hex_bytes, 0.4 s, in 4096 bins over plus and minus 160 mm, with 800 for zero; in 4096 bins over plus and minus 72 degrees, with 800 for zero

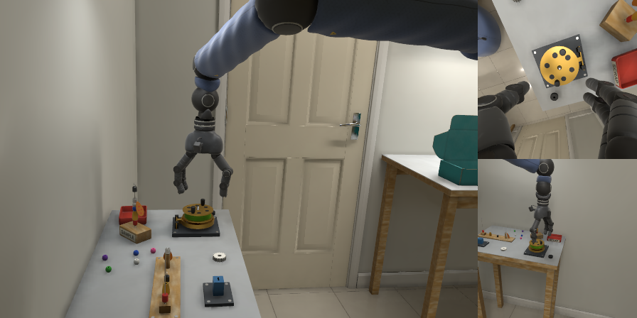R -88 388 1146, 0 100 0, -97 0 23, 103, tips 0 -64 176, 15 62 178, -15 62 178. Base. Camera 505, 1 25 97, 100 -5 0

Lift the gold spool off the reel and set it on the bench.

90C8247DC8017FF7DF516800800800800800800800800800800800800
